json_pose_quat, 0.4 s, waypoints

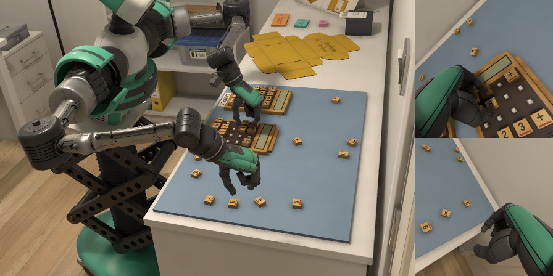R 550 -396 152, 1 0 -100, 83 55 1, 15, tips 14 26 125, 15 68 125, 7 44 74, -10 40 66, -21 39 59. L 446 19 58, -17 0 -99, -99 1 17, 15, tips 15 -26 124, 16 -68 125, 6 -43 74, -10 -40 66, -21 -40 59. Base. Camera 803 -1206 844, -31 78 -55, 95 31 -9
{"right": {"position": [0.550, -0.396, 0.152], "rotation": [0.003, 0.473, 0.881, 0.005], "gripper": 0.015, "thumb": [0.014, 0.026, 0.125], "index": [0.015, 0.068, 0.125], "middle": [0.007, 0.044, 0.074], "ring": [-0.010, 0.040, 0.066], "little": [-0.021, 0.039, 0.059]}, "left": {"position": [0.446, 0.019, 0.058], "rotation": [0.060, 0.701, -0.708, -0.060], "gripper": 0.015, "thumb": [0.015, -0.026, 0.124], "index": [0.016, -0.068, 0.125], "middle": [0.006, -0.043, 0.074], "ring": [-0.010, -0.040, 0.066], "little": [-0.021, -0.040, 0.059]}, "base": [0.000, 0.000, 0.000]}

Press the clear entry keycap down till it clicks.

{"right": {"thumb": [0.015, 0.027, 0.125], "index": [0.015, 0.068, 0.126], "middle": [0.006, 0.044, 0.074], "ring": [-0.010, 0.040, 0.065], "little": [-0.021, 0.039, 0.060]}, "left": {"position": [0.445, 0.019, 0.043], "rotation": [0.061, 0.701, -0.708, -0.062], "index": [0.015, -0.068, 0.126], "middle": [0.006, -0.044, 0.074], "little": [-0.021, -0.039, 0.060]}}
